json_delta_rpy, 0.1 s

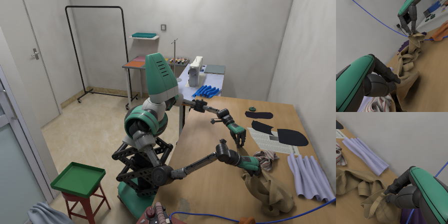R 705 -276 966, 35 11 -93, 88 29 36, 0, tips 14 40 126, 23 51 126, 7 52 127, -10 43 56, -22 42 51. L 636 -36 932, 36 -35 -86, -63 59 -51, 0, tips 15 -41 125, 25 -48 125, 6 -50 126, -11 -43 56, -22 -41 51. Base. Camera 561 -1077 1731, -29 81 -51, 94 33 -1

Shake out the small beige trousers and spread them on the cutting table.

{"right": {"position": {"x": -4.2, "y": 0.2, "z": 17.7}, "rotation": {"roll": 0.3, "pitch": -1.2, "yaw": 0.2}}, "left": {"position": {"x": 1.2, "y": 0.6, "z": 17.0}, "rotation": {"roll": -0.8, "pitch": -0.5, "yaw": 1.1}}}
